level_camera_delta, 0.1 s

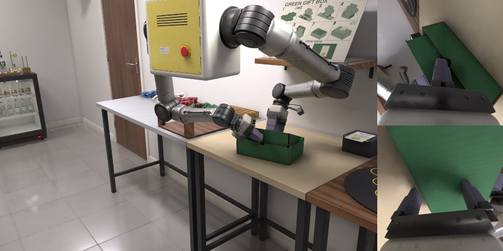R 360 445 1350, -28 88 -37, -54 -47 -70, 90. L 272 439 1251, 83 55 -7, -49 79 37, 0. Base. Camera 540, -1 29 96, 100 4 0

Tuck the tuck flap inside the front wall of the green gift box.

R496506496512500492501 L491500488500500501501 B500500500
